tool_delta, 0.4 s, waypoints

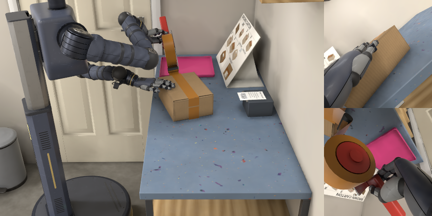R -7 632 1901, 97 -2 23, -4 97 25, 14, tips 22 36 123, 19 68 127, 4 63 126, -12 59 120, -27 56 109. L -53 851 1615, 53 83 -19, -78 56 29, 29, tips 56 -104 74, 27 -143 97, 4 -152 102, -18 -144 98, -40 -123 85. Base. Camera 889, -2 49 87, 100 4 0

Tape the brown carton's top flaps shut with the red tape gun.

R493529501500499490486t486520491i501476492m500493497r500500500l500500500 L499508508495501499485t500500500i499505505m500503504r500504504l500504504 B500500500
